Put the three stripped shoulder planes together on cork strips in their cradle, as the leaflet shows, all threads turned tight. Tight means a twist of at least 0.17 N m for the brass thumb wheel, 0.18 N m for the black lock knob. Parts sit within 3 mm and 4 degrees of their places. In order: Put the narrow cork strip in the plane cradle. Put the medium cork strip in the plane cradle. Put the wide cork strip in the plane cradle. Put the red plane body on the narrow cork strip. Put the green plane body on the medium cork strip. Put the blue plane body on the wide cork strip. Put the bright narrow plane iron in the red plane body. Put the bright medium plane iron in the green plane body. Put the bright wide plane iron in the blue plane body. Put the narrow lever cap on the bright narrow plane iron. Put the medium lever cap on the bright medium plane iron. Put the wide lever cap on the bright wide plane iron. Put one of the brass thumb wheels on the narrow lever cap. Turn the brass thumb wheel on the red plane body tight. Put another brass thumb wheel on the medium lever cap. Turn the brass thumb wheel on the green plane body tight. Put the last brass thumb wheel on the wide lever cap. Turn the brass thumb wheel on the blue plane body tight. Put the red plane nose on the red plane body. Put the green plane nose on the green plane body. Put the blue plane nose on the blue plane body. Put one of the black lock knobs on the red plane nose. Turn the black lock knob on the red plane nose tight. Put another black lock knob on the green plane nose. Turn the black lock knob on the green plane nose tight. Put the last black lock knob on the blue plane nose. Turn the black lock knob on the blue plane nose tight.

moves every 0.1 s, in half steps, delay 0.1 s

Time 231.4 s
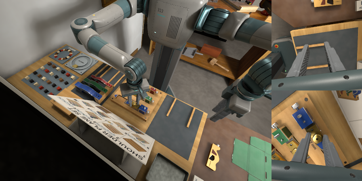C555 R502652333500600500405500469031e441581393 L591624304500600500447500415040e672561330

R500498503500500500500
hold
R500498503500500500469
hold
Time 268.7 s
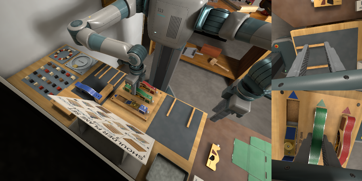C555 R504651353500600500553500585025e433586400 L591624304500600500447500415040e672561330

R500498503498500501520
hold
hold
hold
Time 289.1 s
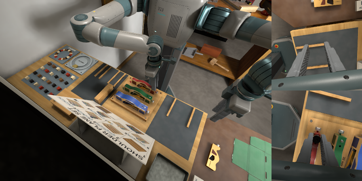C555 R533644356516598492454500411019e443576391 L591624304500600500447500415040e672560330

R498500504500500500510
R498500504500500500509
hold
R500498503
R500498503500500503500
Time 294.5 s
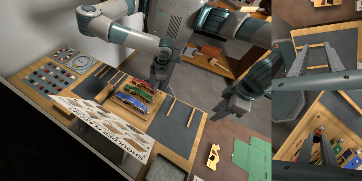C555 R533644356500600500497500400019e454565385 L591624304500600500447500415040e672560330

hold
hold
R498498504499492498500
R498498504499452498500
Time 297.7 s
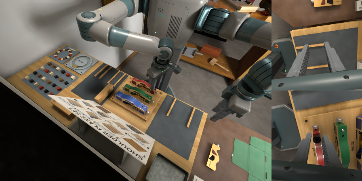C555 R533644356500600500425500434028e453570385 L591624304500600500447500415040e672561330

R500498503
hold
R500498503500500500472
hold
hold
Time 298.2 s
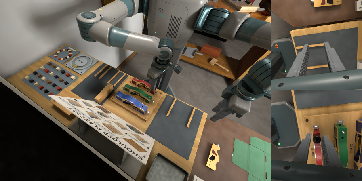C555 R533644356500600500428500431027e453571385 L591624304500600500447500415040e672561330

hold
R500498503500508500500
R500498503498548501500
R500498503498592501500
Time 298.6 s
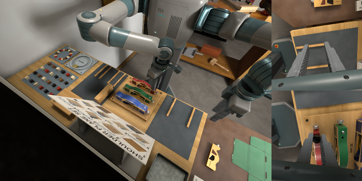C555 R533644356500600501426500433019e453571385 L591624304500600500447500415040e672561330

R500498503500626500500
R500498503500638500500
R500498503499642498500
R500498503500642500500e500494500
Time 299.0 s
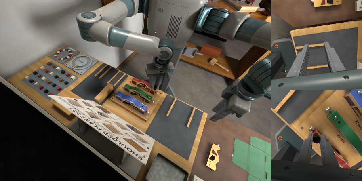C555 R533644356500600500400500498019e453570385 L590624304500600500447500415040e672561330

R500498503500642500500
R500498503500642500500
R503498503500642500500
R503498503499642498500
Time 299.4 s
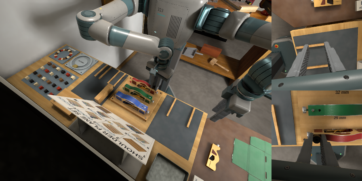C555 R532644356500600500432500574019e453569385 L591624304500600500447500415040e672560330

R503498503499642498500
R501498502499642498500
R501498502499642498500e504494499
R503498500500642500500
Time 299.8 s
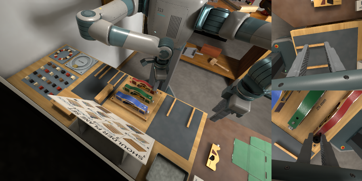C555 R532645356500600500510500599019e453569385 L590624304500600500447500415040e672560330

R503498500500642500500
R503498500499642498500
R501498502499642498500
R501498502497642500500
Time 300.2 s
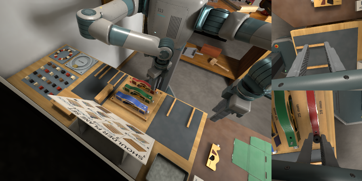C555 R533645356500600501581500558019e454568385 L591624304500600500447500415040e672561330

R501498502500642500500
R501498502500642500500
R501498502500642500500
R501498502500642500500
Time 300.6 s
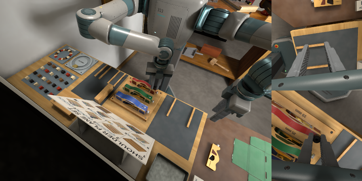C555 R533645356500600500598500478019e453568385 L591624304500600500447500415040e672561330

R501498502500642500500e500490500
R501498502500642500500
R501498502500642500500
R501498502500634500500
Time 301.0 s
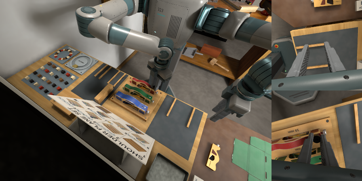C555 R533645356500600500548500412019e454566385 L590624304500600500447500415040e672560330

R501498502500596500500
hold
hold
hold
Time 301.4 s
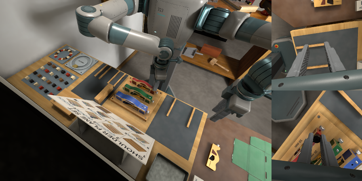C555 R533645356500600500498500400019e454565385 L591624304500600500447500415040e672560330

hold
R501498502500500500510
R501498502500500500509
hold
hold
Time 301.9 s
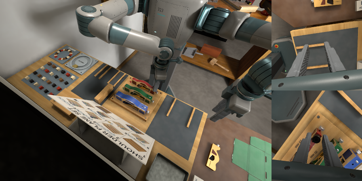C555 R533645356500600500497500400028e454565385 L591624304500600500447500415040e672560330

R498498504499492498500
R498498504499452498500
R498498504499408498500
R500500503500374500500
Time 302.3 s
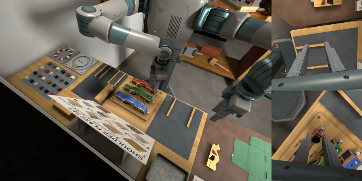C555 R533645356500600500504500400028e454565385 L591624304500600500447500415040e672560330

R498500501498362501500
R498498501498358501500
R500498503498358501500e502502499
R500498503500358500500
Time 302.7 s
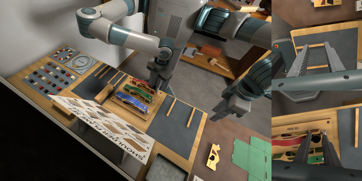C555 R533645356500600500573500432028e453567385 L591624304500600500447500415040e672560330

R500498503500358500500
R500498503500358500500
R498498504500358500500
R498498504500358500500
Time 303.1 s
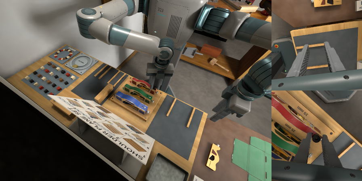C555 R533645356500600500600500510028e454567385 L591624304500600500447500415040e672560330

R500498503500358500500
R500498503500358500500
R500498503500358500500e500500500
R500498503500358500500
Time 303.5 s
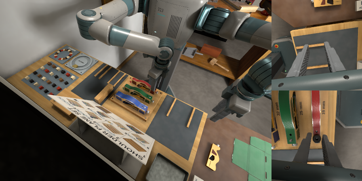C555 R533645356500600500559500581028e453569385 L591624304500600500447500415040e672560330

R500498503500358500500
R500498503500360500500
R500498503500360500500
R500500503500358500500
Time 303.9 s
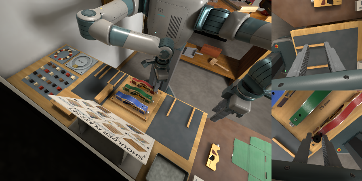C555 R533645356500600500478500598028e453569385 L591624304500600500447500415040e672561330

R500500503500358500500
R500498503500358500500
R498498501500358500500
R498498501500358500500e500498500
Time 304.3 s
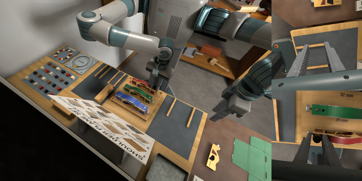C555 R533645356500600500413500549028e453570385 L591624304500600500447500415040e672561330

R500498503500358500500
R500498503500358500500
R500498503500366500500
R500498503500406500500
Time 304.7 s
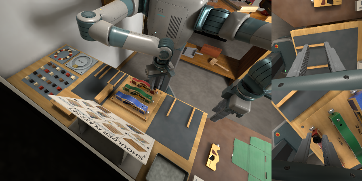C555 R533645356500600500406500467028e453570385 L591624304500600500447500415040e672561330

R498498504498450501500
hold
hold
R500498503500500500500
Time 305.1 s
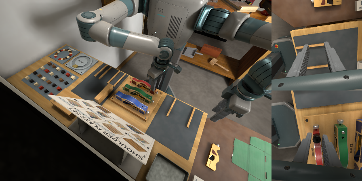C555 R533645356500600500427500431028e453571385 L591624304500600500447500415040e672561330

hold
R500498503500500500472
hold
hold
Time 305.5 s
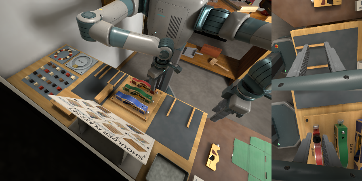C555 R533645356500600500428500431019e453571385 L591624304500600500447500415040e672561330

hold
R500498503500508500500
R500498503500548500500
R500500503500592500500
R500500503500626500500
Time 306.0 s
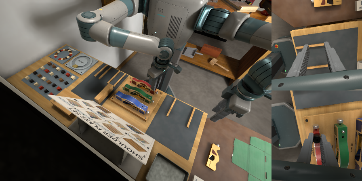C555 R533645356500600500423500437019e453571385 L591624304500600500447500415040e672561330

R500498503500638500500
R500498503500642500500
R500500503500642500500e500492500
R500500503500642500500
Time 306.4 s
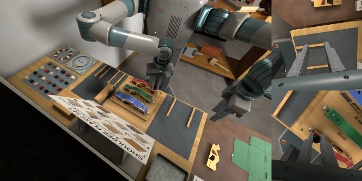C555 R533645356500600500400500509019e453571385 L590624304500600500447500415040e672561330

R500498503500642500500
R501498502500642500500
R501498502500642500500
R501498502500642500500
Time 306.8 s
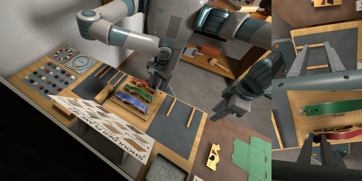C555 R532645356500600500441500580019e453569385 L591624304500600500447500415040e672561330

R501500502499642498500
R501500502499642498500
R501500502499642498500
R501500502499642498500
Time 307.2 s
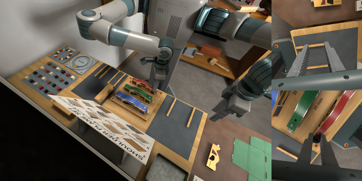C555 R532645356500600500521500598019e453569385 L590624304500600500447500415040e672561330

R501498502500642500500e500492500
R503498500500642500500
R503500500500642500500
R501500502499642498500
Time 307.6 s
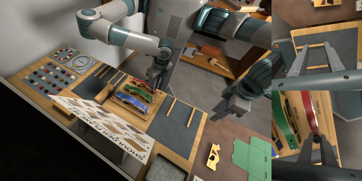C555 R532645356500600501587500549019e453568385 L590624304500600500447500415040e672560330

R501500502497642500500
R500500500499642498500
R500498500500642500500
R500498500500642500500
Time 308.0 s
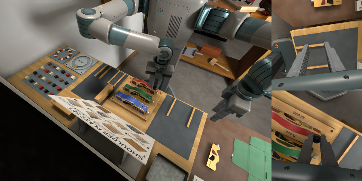C555 R533645356500600500595500468019e454567385 L591624304500600500447500415040e672560330

R500500500498642501500e500490500
R500500500498642501500
R500500500498636501500
R498498501499596498500
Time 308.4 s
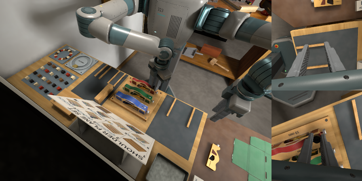C555 R533645356500600500539501408019e454566385 L591624304500600500447500415040e672560330

R498498501499550498500
hold
hold
hold
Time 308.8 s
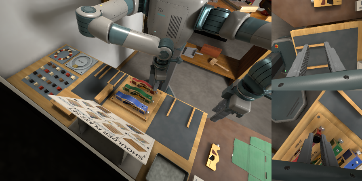C555 R533645356500600500498500400019e454566385 L591624304500600500447500415040e672560330

R500498503498500501510
R500498503500500500509
hold
hold
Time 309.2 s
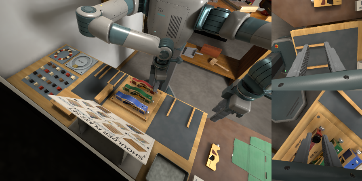C555 R533645356500600500497500400028e454565385 L591624304500600500447500415040e672560330

R500500503500492500500
R500500503498454501500
R500498503498408501500
R500498503499374498500
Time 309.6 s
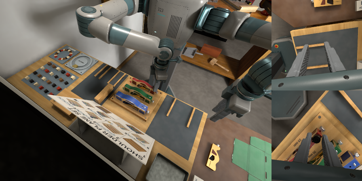C555 R533645356500600500512500401028e454566385 L591624304500600500447500415040e672560330

R500498503500362500500
R498498501500360500500
R500498503500358500500
R500498503500358500500
